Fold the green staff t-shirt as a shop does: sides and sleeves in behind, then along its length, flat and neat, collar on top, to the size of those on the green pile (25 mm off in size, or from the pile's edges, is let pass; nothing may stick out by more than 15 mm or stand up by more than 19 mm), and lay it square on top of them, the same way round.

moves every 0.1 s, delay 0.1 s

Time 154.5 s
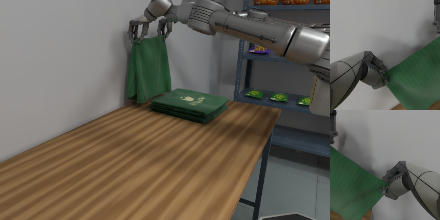C522 R497535620480597514420476555004t517543633i526563635m507564636r489557631e614511585 L465535574480597514580524445004t518456633i524436636m506434636r489440632e535505472

Rt501515494 Lt501485494
Rt501515494 Lt501485494
Rt501515494 Lt501485494
Rt501515494 Lt501485494
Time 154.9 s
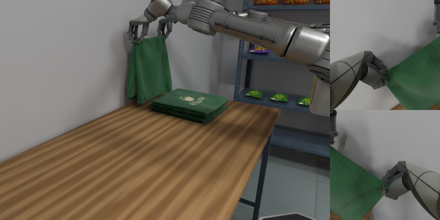C522 R497535619480597514420476555004t517543633i526563635m507564636r489557631e615511585 L465535574480597514580524445004t518456633i524436636m506434636r489440632e535505472

R502499499t501515494 L503498498t501485494
Rt501515494 Lt501485494
Rt501515494 Lt501485494
R502498498t501515494 Lt501485494
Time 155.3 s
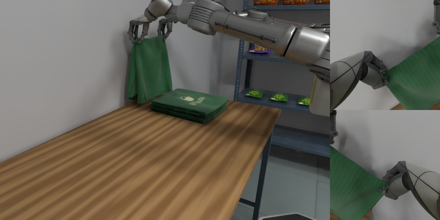C522 R497535620480597514420476555004t517543633i526563635m507564636r489557631e615511585 L465535574480597514580524444004t518456633i524436636m506434636r489440632e535505472

Rt501515494 Lt501485494
Rt501515494 Lt501485494
Rt501515494 Lt501485494
Rt501515494 Lt501485494
Rt501515494 Lt501485494
Rt501515494 Lt501485494
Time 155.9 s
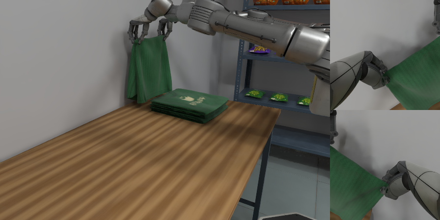C522 R497535619480597514420476555004t517543633i526563635m507564636r489557631e615511585 L465535574480597514580524445004t518456633i524436636m506434636r489440632e535505472

Rt501515494 Lt501485494
Rt501515494 Lt501485494
Rt501515494 Lt501485494
Rt501515494 Lt501485494
Rt501515494 Lt501485494
Rt501515494 Lt501485494
Rt501515494 Lt501485494
Rt501515494 Lt501485494
Rt501515494 Lt501485494
Rt501515494 Lt501485494
Rt501515494 Lt501485494
Rt501515494 Lt501485494
Rt501515494 Lt501485494
Rt501515494 Lt501485494
Rt501515494 Lt501485494
Rt501515494 Lt501485494
Rt501515494 Lt501485494
Rt501515494 Lt501485494
Rt501515494 Lt501485494
Rt501515494 Lt501485494
Rt501515494 Lt501485494
Rt501515494 Lt501485494
Rt501515494 Lt501485494
Rt501515494 Lt501485494
Rt501515494 Lt501485494
Rt501515494 Lt501485494
Rt501515494 Lt501485494
Rt501515494 Lt501485494
Rt501515494 Lt501485494
Rt501515494 Lt501485494
Rt501515494 Lt501485494
R504499497t501515494 L504500496t501485494
R506500496t501515494 L506500495t501485494
R508501494t501515494 L508501492t501485494
R509502491t501515494 L510501491t501485494
